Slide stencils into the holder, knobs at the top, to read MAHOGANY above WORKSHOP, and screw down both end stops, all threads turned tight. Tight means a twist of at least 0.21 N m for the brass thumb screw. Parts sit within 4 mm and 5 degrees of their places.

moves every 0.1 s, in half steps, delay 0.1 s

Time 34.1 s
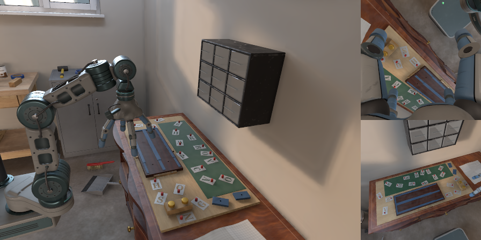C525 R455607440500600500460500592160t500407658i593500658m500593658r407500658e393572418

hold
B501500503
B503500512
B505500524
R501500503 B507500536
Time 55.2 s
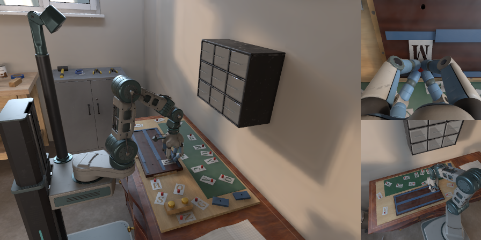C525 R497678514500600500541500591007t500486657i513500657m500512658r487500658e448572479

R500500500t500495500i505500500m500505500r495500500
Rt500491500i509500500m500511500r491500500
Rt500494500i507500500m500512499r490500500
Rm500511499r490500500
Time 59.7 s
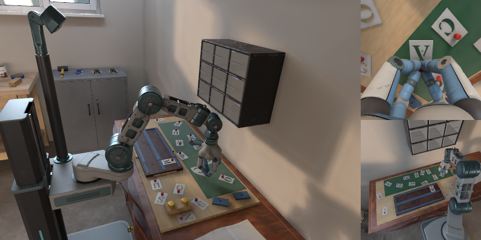C525 R539671482502600500593498537007t500487657i513500657m500513657r488500657e472581473

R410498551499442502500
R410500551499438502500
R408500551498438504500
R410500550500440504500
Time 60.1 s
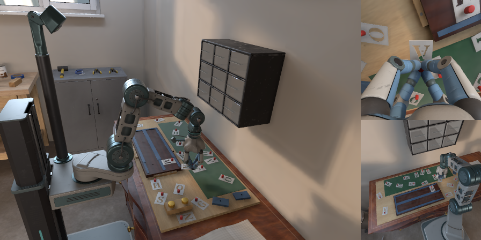C525 R520671493502600500570499572007t500487657i513500657m500513657r488500657e458575474

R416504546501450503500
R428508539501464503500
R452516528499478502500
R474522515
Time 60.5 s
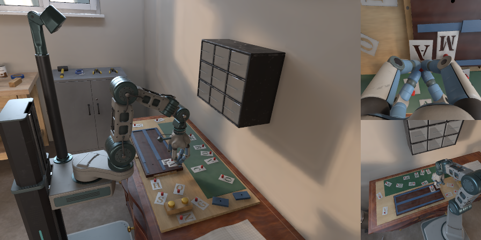C525 R503672502501600500543499590002t500489656i511500656m500511656r490500656e447572473

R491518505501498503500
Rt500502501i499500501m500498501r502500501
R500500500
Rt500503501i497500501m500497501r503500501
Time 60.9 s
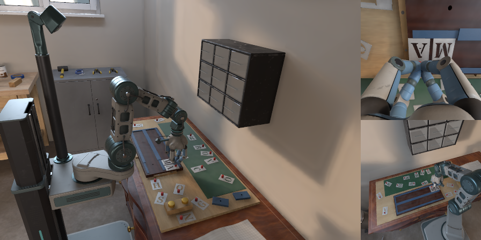C525 R501675503500600500541500591004t500489657i512500657m500512657r489500658e447572474

R500500500t500501500i500500501m500499500r501500500
Rt500491499i508500499m500509499r491500498
Rr491500499
Ri507500499r492500499
hold
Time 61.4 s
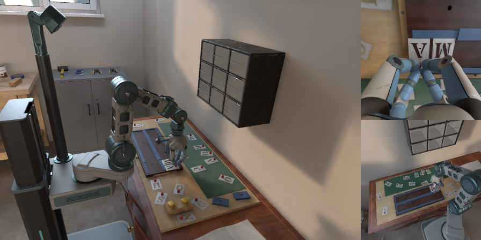C525 R501675503500600500541500591016t500483657i517500657m500517658r483500658e447572474

Rm500501500
hold
R500502496
R501506492
R501510492
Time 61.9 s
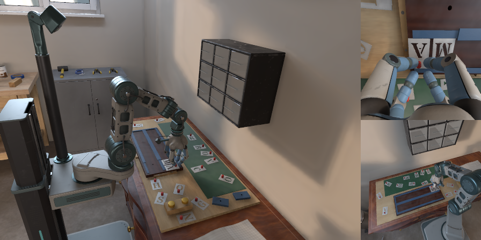C525 R501675503500600500541500591022t500480657i520500657m500520657r479500658e447572474

R501514498t500502500i498500500m500498500r503500500
R500512500t500504500i495500500m500495500r505500500
R500508500t500504500r505500500
Rt500505500i495500500m500495500r505500500
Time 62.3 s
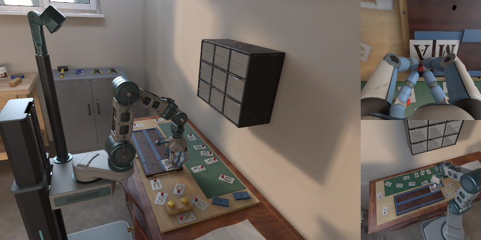C525 R501677502500600500541500591018t500481657i519500657m500519657r481500658e448573474

Rt500505500i495500500m500495500r505500500
Rt500505500i495500500m500495500r505500500
Rt500501500i499500500m500499500r501500500
Rt500503498i494500497m500494497r506500497
